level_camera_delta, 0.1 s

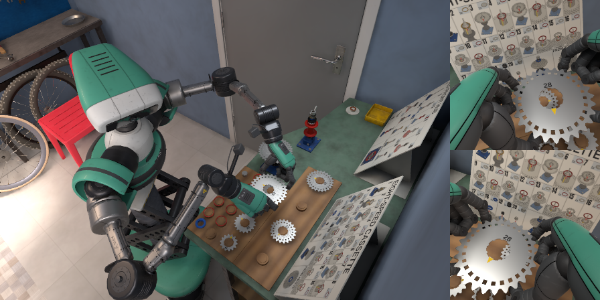R 28 806 507, 21 89 40, 80 8 -60, 41, tips 15 9 116, 15 85 118, 6 43 74, -10 40 66, -22 39 59. L 75 807 572, -33 89 -32, -80 -9 59, 41, tips 15 -8 117, 15 -85 117, 6 -44 74, -9 -40 66, -21 -39 60. Base. Camera 995, -8 74 67, 99 10 0

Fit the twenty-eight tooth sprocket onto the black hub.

R511500552500496500499t501500500i500500500m500500501r500500500l500500500 L509501553501497500499t501500500i500501500m500500501r500500499l500500500 B500500500
